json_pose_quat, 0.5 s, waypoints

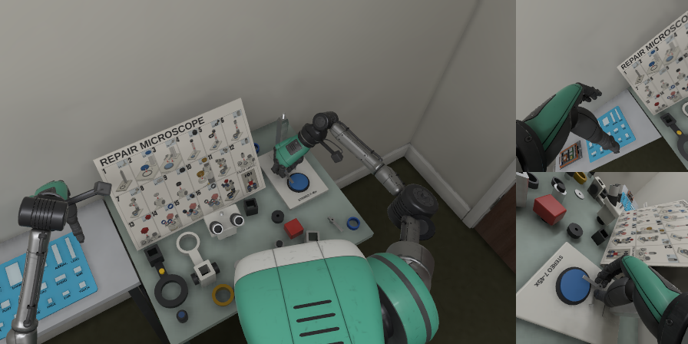R 582 -282 34, 14 1 -99, -1 100 1, 8, tips 15 35 125, 24 58 126, 6 58 126, -10 41 62, -21 40 56. L 540 296 341, 0 0 -100, -100 0 0, 96, tips 15 12 123, 21 -106 124, 4 -106 125, -13 -107 122, -28 -104 102. Base. Camera -44 184 1229, 47 -27 -84, -48 -88 2
{"right": {"position": [0.582, -0.282, 0.034], "rotation": [0.071, -0.002, 0.997, 0.003], "gripper": 0.008, "thumb": [0.015, 0.035, 0.125], "index": [0.024, 0.058, 0.126], "middle": [0.006, 0.058, 0.126], "ring": [-0.010, 0.041, 0.062], "little": [-0.021, 0.040, 0.056]}, "left": {"position": [0.540, 0.296, 0.341], "rotation": [0.000, 0.707, -0.707, 0.000], "gripper": 0.096, "thumb": [0.015, 0.012, 0.123], "index": [0.021, -0.106, 0.124], "middle": [0.004, -0.106, 0.125], "ring": [-0.013, -0.107, 0.122], "little": [-0.028, -0.104, 0.102]}, "base": [0.000, 0.000, 0.000]}

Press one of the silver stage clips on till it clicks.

{"right": {"position": [0.582, -0.282, 0.035], "gripper": 0.018, "thumb": [0.015, 0.031, 0.125], "index": [0.024, 0.063, 0.126], "middle": [0.006, 0.064, 0.125], "ring": [-0.010, 0.041, 0.064], "little": [-0.021, 0.040, 0.057]}}
